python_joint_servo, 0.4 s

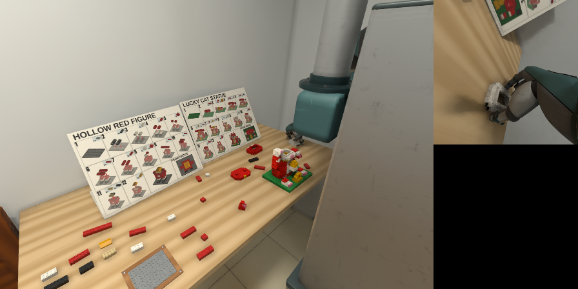R joints -46 97 50 -11 -40, 552 497 16, 44 -10 -89, 23 97 0, 43, tips 15 6 125, 15 83 126, 7 44 71. Torso joints 925. Base. Camera -429 40 533, 59 66 -47, 74 -68 -3
arm.servo_j([-0.805, 1.685, 0.867, -0.190, -0.697])
arm.gripper.move(0.043)
arm.move_thumb(0.015, 0.006, 0.125)
arm.move_index(0.015, 0.083, 0.126)
arm.move_middle(0.007, 0.044, 0.071)
torso.move(0.925)
base.move(0.000, 0.000, 0.000)

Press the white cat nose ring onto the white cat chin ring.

arm.servo_j([-0.803, 1.686, 0.855, -0.166, -0.657])
arm.gripper.move(0.028)
arm.move_thumb(0.015, 0.008, 0.125)
arm.move_index(0.015, 0.079, 0.126)
arm.move_middle(0.007, 0.044, 0.069)
